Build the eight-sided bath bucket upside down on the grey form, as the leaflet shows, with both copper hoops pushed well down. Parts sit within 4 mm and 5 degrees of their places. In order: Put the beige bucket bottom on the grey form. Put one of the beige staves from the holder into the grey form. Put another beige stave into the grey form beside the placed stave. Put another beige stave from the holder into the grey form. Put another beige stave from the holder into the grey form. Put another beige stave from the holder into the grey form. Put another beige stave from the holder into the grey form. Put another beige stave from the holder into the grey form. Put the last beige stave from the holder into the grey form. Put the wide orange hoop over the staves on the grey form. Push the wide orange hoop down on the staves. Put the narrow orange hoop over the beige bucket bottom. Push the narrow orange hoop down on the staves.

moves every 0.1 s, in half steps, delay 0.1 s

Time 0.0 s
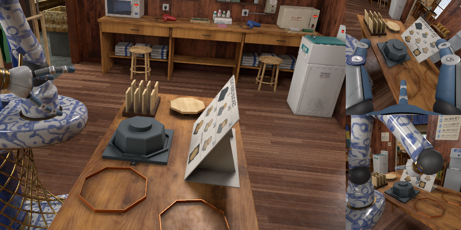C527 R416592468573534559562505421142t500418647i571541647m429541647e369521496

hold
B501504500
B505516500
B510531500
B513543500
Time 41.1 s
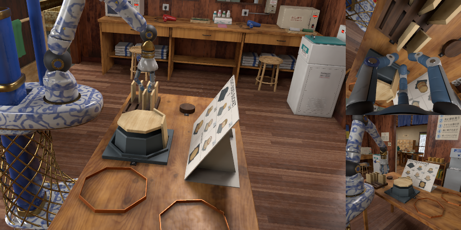C527 R477635580500600499600500499025t500480647i518510646m482510647e414522570

R492508524501510499500
hold
hold
hold
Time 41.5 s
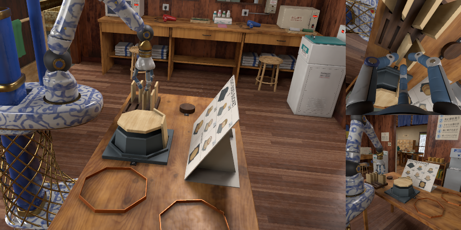C527 R474637587501600499599499489025t500480647i518510646m482510647e413522572

hold
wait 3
R500504500
R500510500
R501518499501500501500
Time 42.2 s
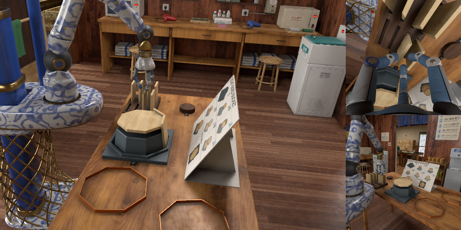C527 R474637587500600500599499489025t500480647i518510646m482510647e413522572

R501524499t500503500i498499500m503498500
R500524500t500505500i496498500m505497500
R499520501t500505500
R500514500t500505500i496498500m505497500
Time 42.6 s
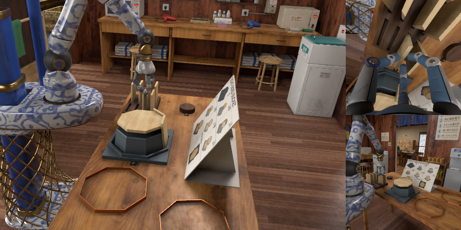C527 R475642587500600500599500489020t500482647i516509646m485509647e416523573

R500508500t500505500i496497500m505497500
R500504500t500499500i496497500m501499500
Rt500499499i496497500
Ri495496499m499500499
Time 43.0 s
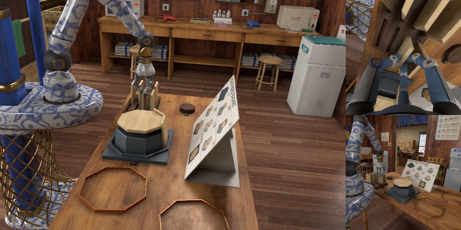C527 R475644587500600500599500489013t500485647i512508647m489507648e417524573

Ri495496499
Ri495496500
Ri495496500
Rt500505498i493495496m506496497
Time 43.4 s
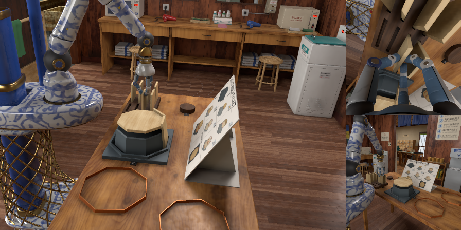C527 R475644587500600500599500489011t500483647i508505647m488507647e417524574

Rt500515493i482489486m518489489
Rt500524487i474484476m527484480
Rt500525485i474483475m526485478
Rt500525485
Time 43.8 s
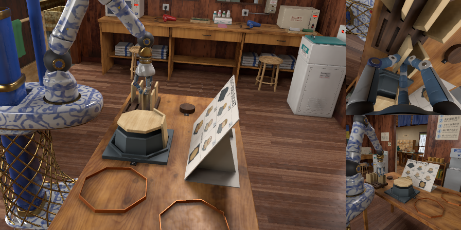C527 R475644587500600500599500489003t500485646i504504646m493504644e417524574

Ri474482475m525485479
hold
R500498500
R500490500
R500478500
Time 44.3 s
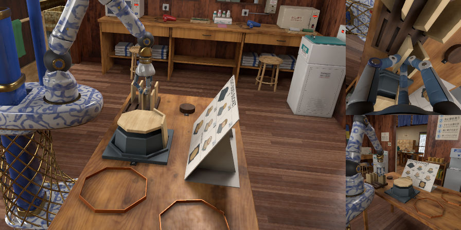C527 R475644587500600500599500489003t500486646i503504645m493505644e417524574

R500452500
R500426500
R499402499
R500390494500496500500
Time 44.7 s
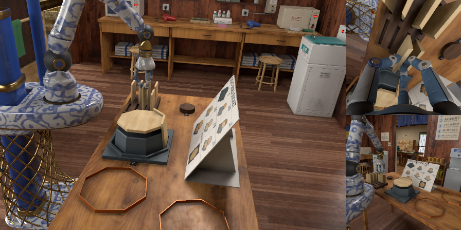C527 R475634587500600500599500489003t500486646i503504645m493505644e412521571

R501402477500478500500
R503426459500456500500
R507456437500432500500
R509476418499414499500
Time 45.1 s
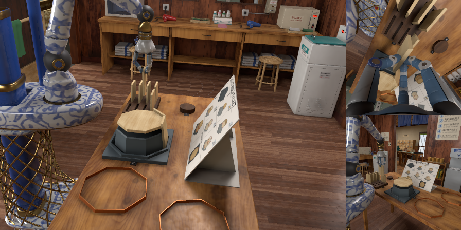C527 R475614583501600501600499505003t500486646i503504645m493505644e401518566

R510488410500404497500
R510490410501402499500
R510490410500400500500
R511494411499402499500
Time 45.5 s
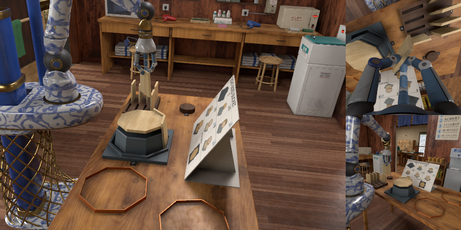C527 R477610565501600503575497566003t500486646i503504645m493505644e400517562

R508506420500414497500
R506524432501428499500
R504556453501454499500
R503584473501478499500
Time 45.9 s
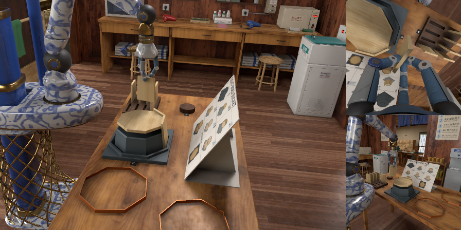C527 R478612548500600504522496597003t500486646i503504645m493505644e404518560

R501590486500492500500
R500582492
R499556496
R499530499
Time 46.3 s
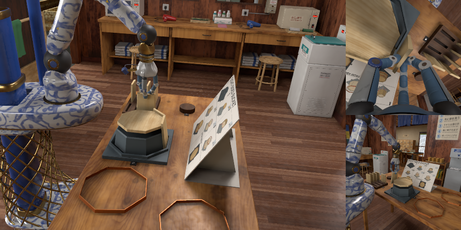C527 R479630543499600505512495599003t500486646i503504645m493505644e414521558

R500510500
R500502500501500499500
hold
hold
